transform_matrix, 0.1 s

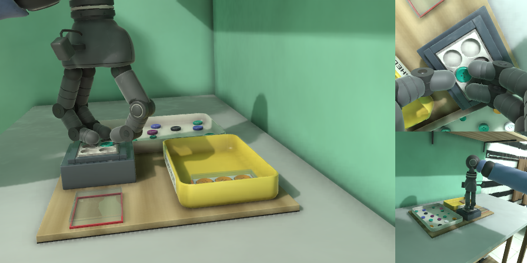R 684 -330 58, 1 -3 -100, -42 91 -3, 13, tips 0 -18 158, 15 17 160, -15 17 160. Base. Camera 410 -862 219, 62 74 -25, 76 -65 -4
matrix: -0.909 -0.416 0.014 0.684 -0.417 0.909 -0.030 -0.330 0.000 -0.033 -0.999 0.058; gripper: 0.013; thumb: 0.000 -0.018 0.158; index: 0.015 0.017 0.160; middle: -0.015 0.017 0.160
base: 0.000 0.000 0.000

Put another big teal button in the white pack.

gripper: 0.018; thumb: 0.000 -0.021 0.159; index: 0.015 0.019 0.160; middle: -0.015 0.019 0.160
